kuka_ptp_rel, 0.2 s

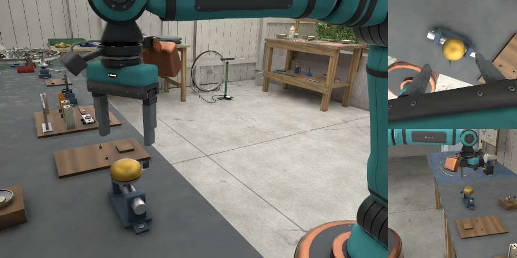R joints -48 15 78 0 87 131, 564 551 158, 0 0 -100, 99 11 0, 84. Camera 230 903 356, 46 -81 -37, -87 -50 2

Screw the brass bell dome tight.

PTP_REL {A1 -0.11, A2 -1.25, A3 -0.50, A4 0.00, A5 1.75, A6 0.10}
